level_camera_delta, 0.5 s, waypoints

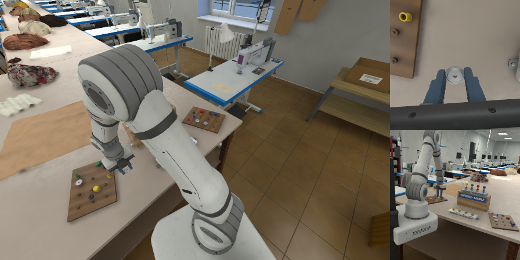R -323 625 335, 0 100 0, 71 0 71, 27. Base. Camera 730, 0 73 69, 100 0 0

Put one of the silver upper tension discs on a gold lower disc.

R647505604499500500489 B500500500
